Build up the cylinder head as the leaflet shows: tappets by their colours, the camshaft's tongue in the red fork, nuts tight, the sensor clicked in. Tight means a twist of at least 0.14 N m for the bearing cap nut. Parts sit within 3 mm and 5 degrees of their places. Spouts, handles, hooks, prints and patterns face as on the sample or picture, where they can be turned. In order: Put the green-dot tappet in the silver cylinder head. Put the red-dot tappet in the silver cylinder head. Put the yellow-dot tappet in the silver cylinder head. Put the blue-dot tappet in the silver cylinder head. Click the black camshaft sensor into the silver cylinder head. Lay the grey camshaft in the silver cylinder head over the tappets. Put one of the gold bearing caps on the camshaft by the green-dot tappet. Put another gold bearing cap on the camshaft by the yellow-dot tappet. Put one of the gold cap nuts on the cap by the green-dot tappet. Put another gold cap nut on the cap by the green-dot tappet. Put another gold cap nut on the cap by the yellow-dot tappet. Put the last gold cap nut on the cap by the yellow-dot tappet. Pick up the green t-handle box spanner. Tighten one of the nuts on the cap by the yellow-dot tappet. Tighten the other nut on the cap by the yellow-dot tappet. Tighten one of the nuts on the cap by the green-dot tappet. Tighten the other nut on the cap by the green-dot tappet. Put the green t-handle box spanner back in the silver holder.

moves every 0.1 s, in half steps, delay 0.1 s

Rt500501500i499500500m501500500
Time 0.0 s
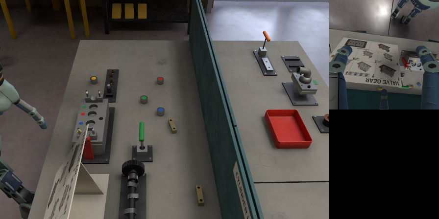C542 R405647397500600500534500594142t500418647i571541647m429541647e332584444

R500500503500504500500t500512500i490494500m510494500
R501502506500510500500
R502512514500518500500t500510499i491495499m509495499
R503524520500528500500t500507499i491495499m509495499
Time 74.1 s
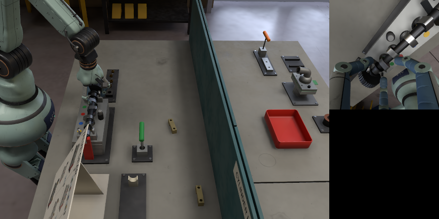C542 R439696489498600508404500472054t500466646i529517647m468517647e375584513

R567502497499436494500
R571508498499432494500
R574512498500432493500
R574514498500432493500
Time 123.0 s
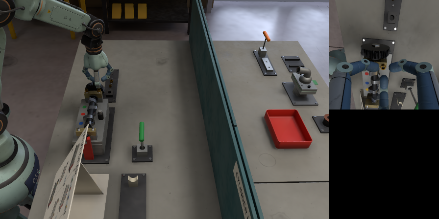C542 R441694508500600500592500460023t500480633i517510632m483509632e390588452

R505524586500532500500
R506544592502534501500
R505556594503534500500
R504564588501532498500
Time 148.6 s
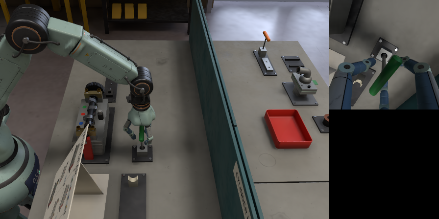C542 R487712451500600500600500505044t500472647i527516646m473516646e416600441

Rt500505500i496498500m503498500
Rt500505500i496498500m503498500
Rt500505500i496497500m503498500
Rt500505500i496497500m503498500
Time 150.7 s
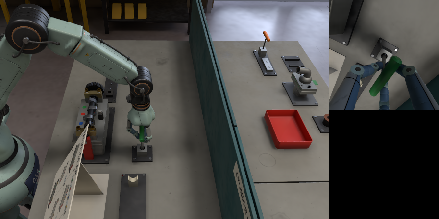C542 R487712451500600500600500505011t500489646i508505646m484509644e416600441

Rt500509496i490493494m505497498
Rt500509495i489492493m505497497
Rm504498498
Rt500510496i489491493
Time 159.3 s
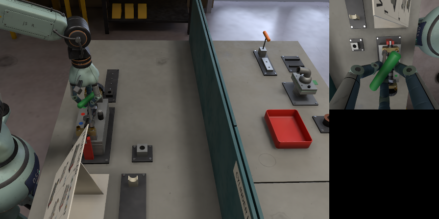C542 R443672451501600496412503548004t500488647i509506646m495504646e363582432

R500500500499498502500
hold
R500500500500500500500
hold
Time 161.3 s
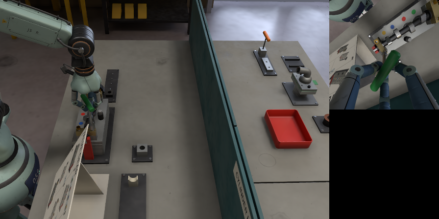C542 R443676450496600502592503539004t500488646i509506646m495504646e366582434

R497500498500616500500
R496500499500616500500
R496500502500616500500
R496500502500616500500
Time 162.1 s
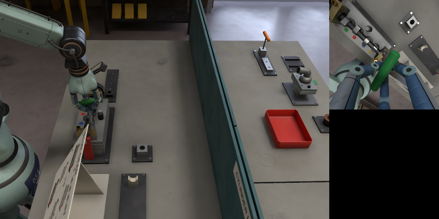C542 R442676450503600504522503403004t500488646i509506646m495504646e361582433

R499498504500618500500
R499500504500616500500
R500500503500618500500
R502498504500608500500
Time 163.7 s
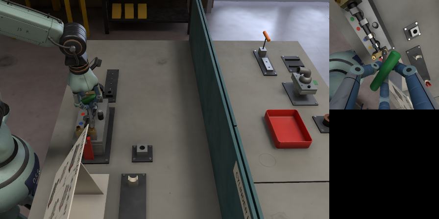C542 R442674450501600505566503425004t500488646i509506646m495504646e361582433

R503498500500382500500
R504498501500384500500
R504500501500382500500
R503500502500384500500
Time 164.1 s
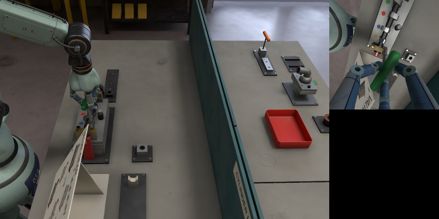C542 R443673450497600504600503504004t500488646i509506646m495504646e364582433

R502500504500384500500
R502500504499384502500
R502498504499384502500
R500498503500384500500
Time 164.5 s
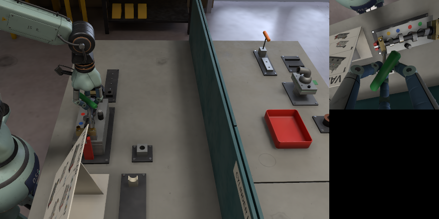C542 R443674450495600500561503579004t500488646i509506646m495504646e366582433

R499500504500382500500
R499500504500384500500
R498498503500384500500
R496498502502384501500
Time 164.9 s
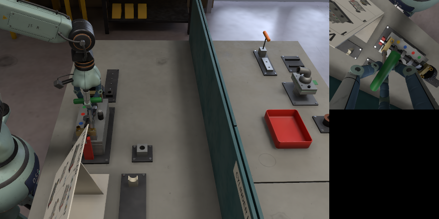C542 R443674451497600496477503597004t500488646i509506646m495504646e366582433

R496500502502384501500
R497500500500392500500
R499498502498432499500
hold
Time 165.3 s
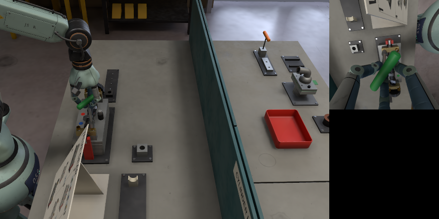C542 R443674451501600495414503551004t500488646i509506646m495504646e364582432

R500500500500496500500
hold
hold
R498506499500502500500
R498512499500512500500
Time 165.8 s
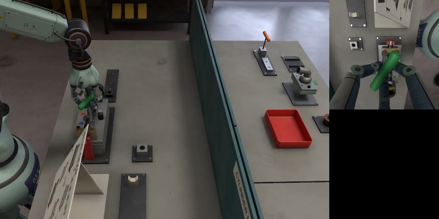C542 R443674451501600495411503546004t500488646i509506646m495504646e363582432

R501510498500552500500
R503506500500594500500
R503504500500612500500
R502504497500616500500
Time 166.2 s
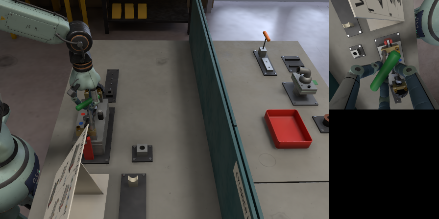C542 R443676451499600495435503576004t500488646i509506646m495504646e365582433

R502502497500616500500
R501500498500618500500
R500500497500618500500
R500500497500616500500t501514492i490487492m504495497
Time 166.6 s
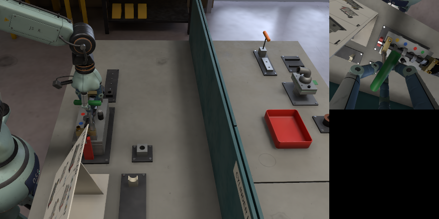C542 R443676451496600498516503599004t500488646i509506646m495504646e367582433

R500500497500614500500
R500500497500616500500
R498500496500618500500
R497500498500616500500
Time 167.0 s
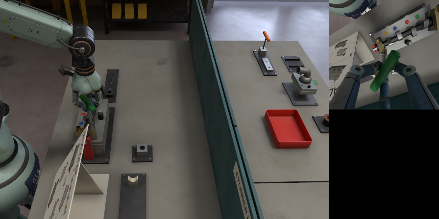C542 R443676450495600502587503550004t500488646i509506646m495504646e367582434

R496500499500618500500
R497500500500616500500
R497500500500614500500
R497498500500616500500
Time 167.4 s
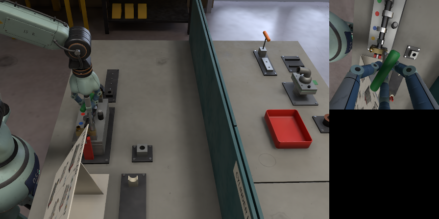C542 R442676450498600505594503466004t500488646i509506646m495504646e364582433

R497498500500618500500
R496500502500616500500
R498500503500616500500
R498498503498614499500
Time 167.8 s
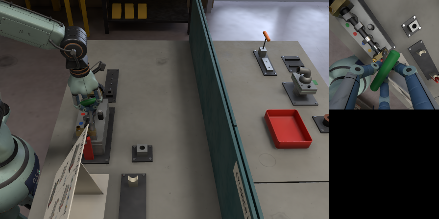C542 R442676450502600504533503406004t500488646i509506646m495504646e361582433

R500500503498616499500
R500500503500618500500
R500500503500614500500
R500498503500606500500
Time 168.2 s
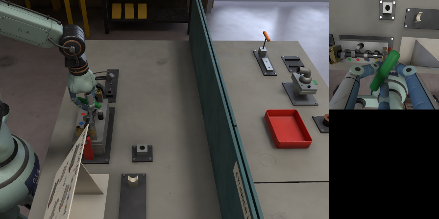C542 R442676451505600500449503414004t500488646i509506646m495504646e361582432

R500490503500570500500
R499482502500516500500
R498484499500454500500
R500494497500408500500
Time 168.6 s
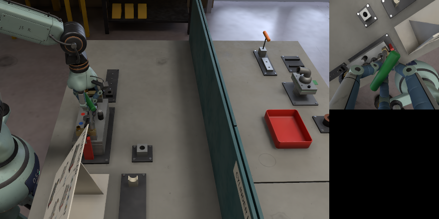C542 R442675451504600498414503449004t500488646i509506646m494504646e361582432

R500500497500390500500
R500500497500384500500
R501498496502382501500
R501498496500384500500
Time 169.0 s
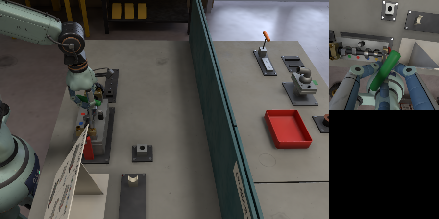C542 R442674451504600502475503403004t500488646i509506646m494504646e359582432

R502500497500382500500
R504500498500384500500
R503500500500384500500
R503498500500382500500
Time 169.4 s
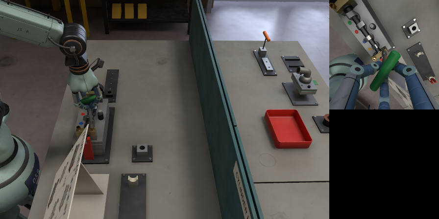C542 R442674450501600505558503419004t500488646i509506646m494504646e361582433

R503498500500384500500
R503500500500384500500
R503500502499382502500
R503500502499382502500
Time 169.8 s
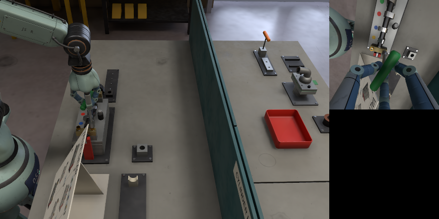C542 R443674450498600504600503493004t500488646i509506646m494504646e364582433

R503500502500382500500
R500500503500382500500
R499498504500384500500
R499498504500382500500
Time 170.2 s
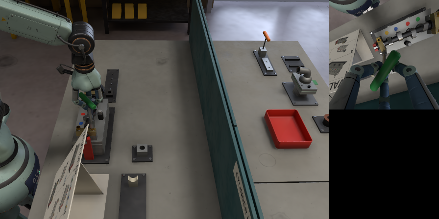C542 R443674450496600500569503573004t500488646i509506646m494504646e366582433

R499500502500382500500
R499500502499384502500
R498498503499384502500
R498498503502384501500
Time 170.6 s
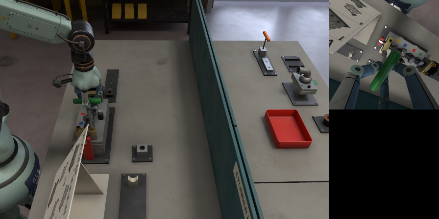C542 R443674451497600496487503599004t500488646i509506646m494504646e366582433

R497500500502384501500
R497500500500390500500
R497498500498434499500
R498498499500476500500
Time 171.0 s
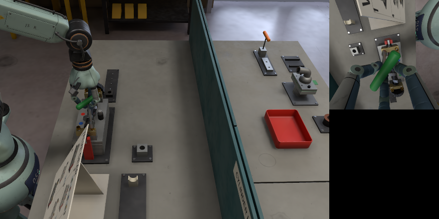C542 R442674451500600495416503555004t500488646i509506646m494504646e364582432

hold
hold
R502506501
R502512501500508500500
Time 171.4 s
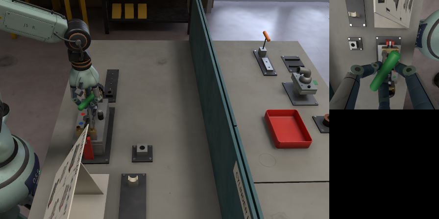C542 R442674451501600496411503546004t500488646i509506646m494504646e363582432

R502510501500548500500
R503508500500592500500
R503508500500614500500
R502508497500620500500
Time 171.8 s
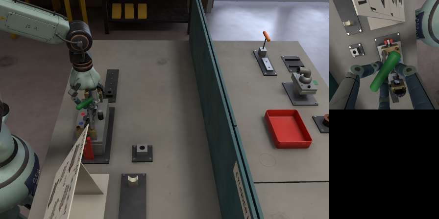C542 R443675451499600496432503573004t500488646i509506646m494504646e365582433

R501508496500620500500
R500508497500620500500
R500508497500620500500
R500508497500618500500
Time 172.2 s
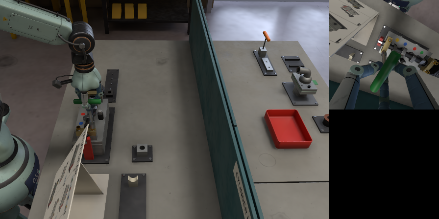C542 R443675451497600498514503599004t500488646i509506646m494504646e367582433

R500508497502618501500
R500508497502618501500
R498510499500620500500
R496508499500620500500
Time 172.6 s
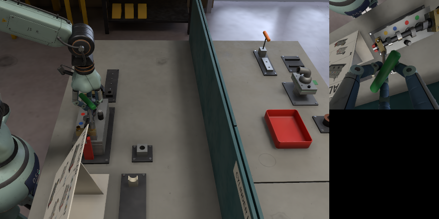C542 R443675450496600502585503552004t500488646i509506646m494504646e366582433

R496508499500618500500
R497508498500618500500
R497508500502618501500
R496508502502618501500
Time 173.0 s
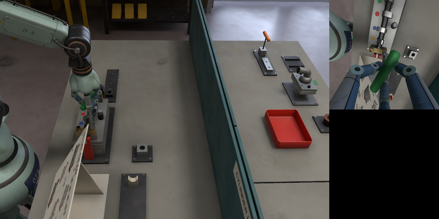C542 R443675450499600504594502467004t500488646i509506646m494504646e364582433

R496508502500620500500
R499508502500618500500
R498508503500620500500
R498508503500620500500
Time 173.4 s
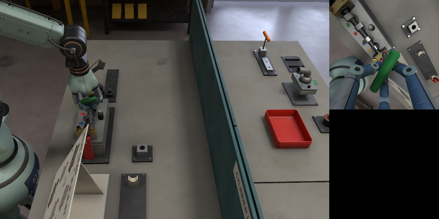C542 R442675450503600504535503406004t500488646i509506646m494504646e361582433

R500508503500618500500
R500508503500618500500
R502508504500618500500
R502506504502612501500
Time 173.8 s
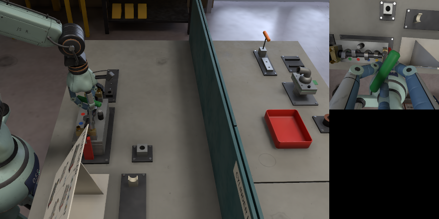C542 R442675451505600501449503414004t500488646i509506646m494504646e360582432

R500498503502570501500
R500490500500518500500
R500490500500456500500
R498496499499408502500
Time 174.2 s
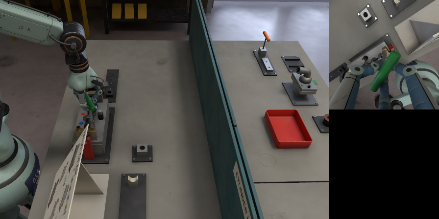C542 R442675451505600499414503450004t500488646i509506646m494504646e360582432

R500498497500386500500
R500500497500384500500
R500500497500382500500
R500500497500384500500
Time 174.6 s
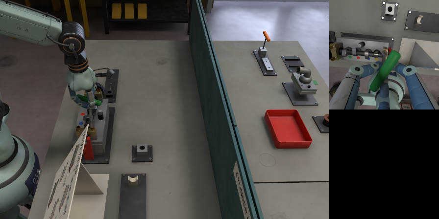C542 R442674451504600502473503404004t500488646i509506646m494504646e360582432

R502498497500384500500
R504498498500384500500
R503500500500384500500
R503500500500382500500
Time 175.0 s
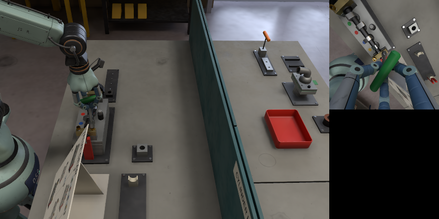C542 R442674450502600504557503418004t500488646i509506646m494504646e361582433

R503500500500382500500
R503500500499382502500
R502500501499382502500
R502498504500382500500
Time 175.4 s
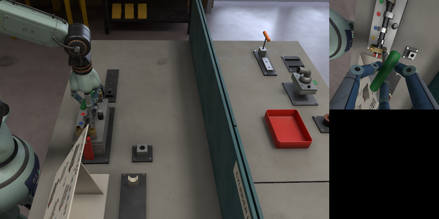C542 R443674450498600504600503491004t500488646i509506646m494504646e364582433

R502498501500382500500
R502500501500382500500
R500500503502382501500
R500500503499384502500
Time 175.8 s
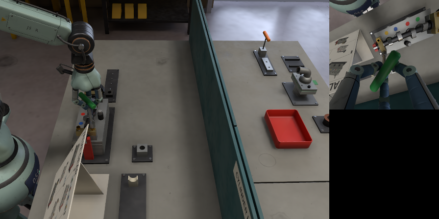C542 R443674451496600500569503572004t500488646i509506646m494504646e366582433

R499500502500384500500
R498498503500382500500
R498498503500382500500
R499500502500384500500
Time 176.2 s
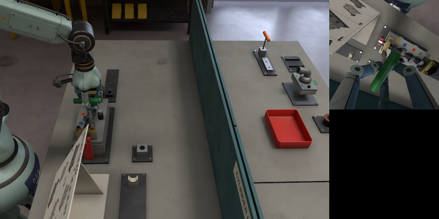C542 R443674451497600497488503599004t500488646i509506646m494504646e366582433

R499500502500382500500
R497498500500390500500
R497498500500432500500
R500500500500476500500
